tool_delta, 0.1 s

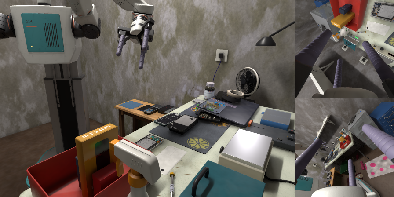R -980 9 579, 82 7 -57, -57 8 -82, 116. L -45 59 651, -10 65 -75, 36 73 59, 93. Camera 396, 0 31 95, 100 -1 0

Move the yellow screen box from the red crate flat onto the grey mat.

R500500500500500500500 L498482532495507529496
